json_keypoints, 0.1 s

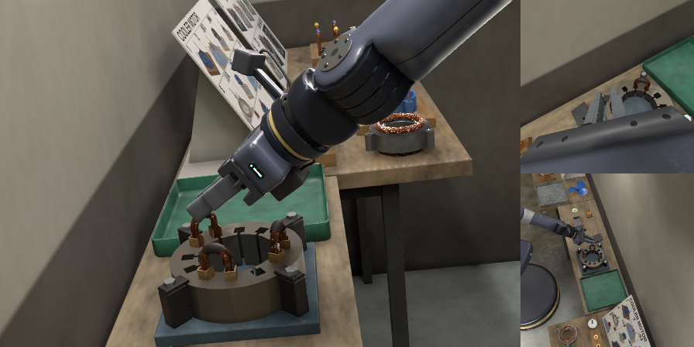R 588 197 153, 78 22 -58, 28 -96 1, 16. Camera 134 687 446, 56 -74 -37, -82 -56 -14
{"arm": {"points": [493.7, 170.5, 223.4, 582.5, 214.3, 153.2, 592.5, 180.0, 153.6]}}

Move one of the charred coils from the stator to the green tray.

{"arm": {"points": [485.9, 168.1, 211.0, 574.1, 219.6, 143.2, 588.1, 171.6, 143.4]}}
